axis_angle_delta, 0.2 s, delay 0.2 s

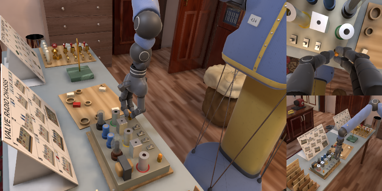R 763 -23 89, 7 -1 -100, 24 -97 3, 0, tips 0 -10 176, 15 12 178, -15 8 177. Base. Camera 1089 617 651, -42 -72 -55, -89 46 8

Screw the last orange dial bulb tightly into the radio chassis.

position: 0.4 0.1 0.0; rotation: 0.12 -0.10 -0.99 43.1; thumb: 0.0 0.5 -0.3; index: 0.0 -0.6 -0.2; middle: 0.0 -0.3 -0.1
base: 0.0 0.0 0.0
